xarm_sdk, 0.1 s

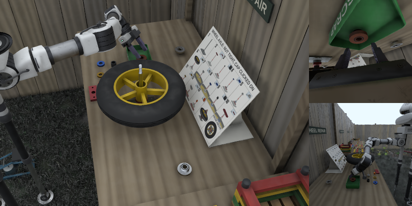R 766 359 860, 51 -39 -77, 61 79 0, 58. Base. Camera 578 -919 1823, 14 69 -71, 98 -19 1
arm.set_servo_cartesian([766.3, 358.9, 859.8, 179.8, 40.1, 142.2])
arm.set_gripper_position(452)
base.move(0.0, 0.0, 0.0)

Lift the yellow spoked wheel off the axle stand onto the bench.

arm.set_servo_cartesian([759.7, 347.7, 909.8, 179.8, 40.1, 142.2])
base.move(-0.1, 0.1, 0.0)
